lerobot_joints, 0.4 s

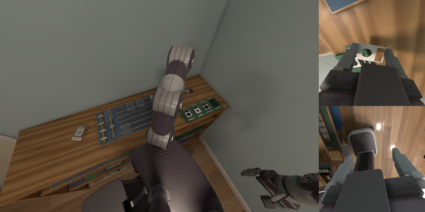R joints -3 -8 22 128 0 39 3, 303 -174 192, 0 0 -100, 0 -100 0, 94. L joints 39 26 27 103 12 28 93, 340 389 56, 1 -12 -99, 60 80 -9, 69. Torso joints 739. Base. Head 59 56. Camera -22 62 742, 29 47 -83, 85 -52 0
{"right_j1.pos": -3.3, "right_j2.pos": -8.4, "right_j3.pos": 21.8, "right_j4.pos": 128.0, "right_j5.pos": -0.1, "right_j6.pos": 38.6, "right_j7.pos": 3.4, "right_grip.pos": 100, "left_j1.pos": 39.2, "left_j2.pos": 26.3, "left_j3.pos": 26.7, "left_j4.pos": 103.5, "left_j5.pos": 12.1, "left_j6.pos": 28.1, "left_j7.pos": 93.2, "left_grip.pos": 73, "t1.pos": 739.0, "forward.pos": 0.0, "left.pos": 0.0, "turn_left.pos": 0.0, "pan.pos": 58.7, "tilt.pos": 56.3}

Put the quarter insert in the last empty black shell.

{"right_j1.pos": -3.3, "right_j2.pos": -8.4, "right_j3.pos": 21.8, "right_j4.pos": 128.0, "right_j5.pos": 0.0, "right_j6.pos": 38.7, "right_j7.pos": 3.3, "right_grip.pos": 100, "left_j1.pos": 24.0, "left_j2.pos": 33.8, "left_j3.pos": 21.4, "left_j4.pos": 94.5, "left_j5.pos": 8.1, "left_j6.pos": 31.3, "left_j7.pos": 125.6, "left_grip.pos": 71, "t1.pos": 739.0, "forward.pos": 0.0, "left.pos": 0.0, "turn_left.pos": 0.0, "pan.pos": 58.6, "tilt.pos": 56.3}
